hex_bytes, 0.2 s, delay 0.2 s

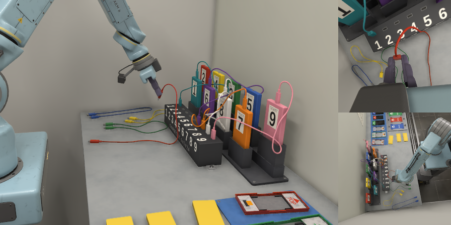R -27 278 1079, 47 88 2, 4 0 -100, 14. Base. Camera 1212, 1 31 95, 100 -3 0

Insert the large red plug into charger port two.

8E37BB8CC898975753FF0800800800
